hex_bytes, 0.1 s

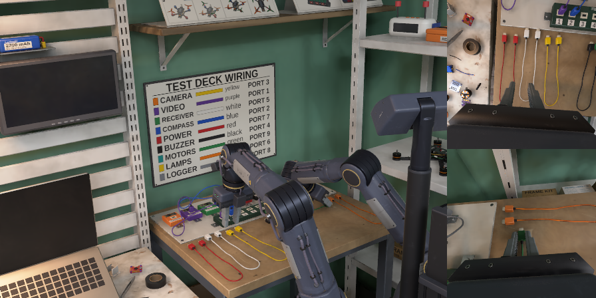R 338 803 1751, 61 69 40, 55 0 -84, 15. L -11 692 1406, -11 98 18, 85 0 53, 27. Base. Camera 821, -1 32 95, 100 5 0

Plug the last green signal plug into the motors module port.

81C8007E6800800800FFF800800800800800800C13800800800
